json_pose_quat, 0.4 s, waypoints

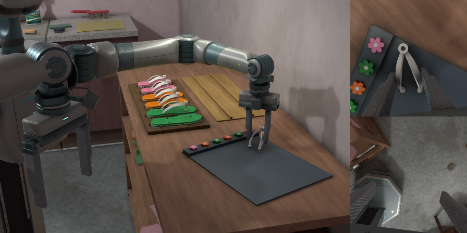R 474 -291 250, 0 0 -100, 0 -100 0, 128. L 592 526 34, 0 0 -100, 100 9 0, 48. Base. Camera 1112 -925 753, -47 80 -38, 87 49 -3
{"right": {"position": [0.474, -0.291, 0.250], "rotation": [0.000, -1.000, 0.000, 0.001], "gripper": 0.128}, "left": {"position": [0.592, 0.526, 0.034], "rotation": [0.000, -0.675, -0.737, 0.000], "gripper": 0.048}, "base": [0.000, 0.000, 0.000]}

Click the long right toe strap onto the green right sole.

{"left": {"position": [0.592, 0.526, 0.046], "rotation": [0.002, -0.675, -0.737, 0.001], "gripper": 0.038}}
